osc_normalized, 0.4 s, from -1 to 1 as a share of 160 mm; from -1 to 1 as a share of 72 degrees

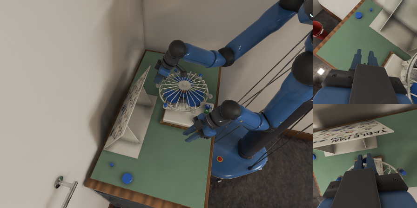R 613 138 1079, 37 0 -93, 0 -100 0, 15. L 409 385 1025, 57 29 -77, 45 -89 0, 23. Base. Camera 453 770 1806, 14 -55 -82, -97 -26 0

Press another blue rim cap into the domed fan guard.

[0.009, -0.002, -0.030, 0.000, 0.000, 0.000, 1.00, 0.000, 0.000, 0.000, 0.000, 0.000, 0.000, 0.51, 0.000, 0.000, 0.000]
